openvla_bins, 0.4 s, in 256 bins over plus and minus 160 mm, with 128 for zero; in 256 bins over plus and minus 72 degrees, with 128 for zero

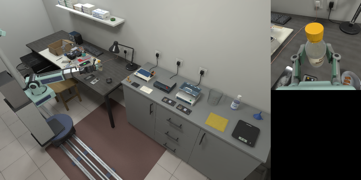R -445 -309 2125, 34 -32 88, 93 21 -28, 50. Base. Camera 2153, -4 -72 -69

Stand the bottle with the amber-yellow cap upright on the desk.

143 168 168 128 128 128 116 128 128 128
